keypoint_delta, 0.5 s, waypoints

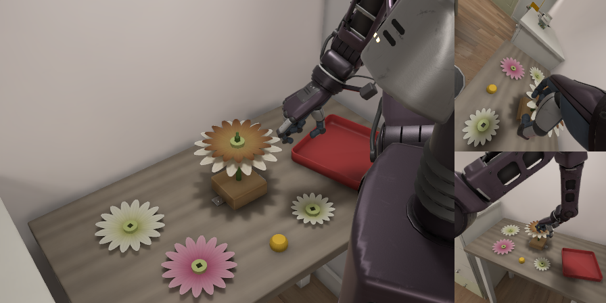R 118 633 784, 0 100 0, -95 0 -32, 22, tips 13 16 91, 14 63 92, 5 37 62, -8 34 55, -18 32 50. Base. Camera 819, -2 64 77, 100 4 0

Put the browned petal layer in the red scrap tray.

R398479548498501504503501493t500500500i500500500m500500500r500499501l500500500 B500500500
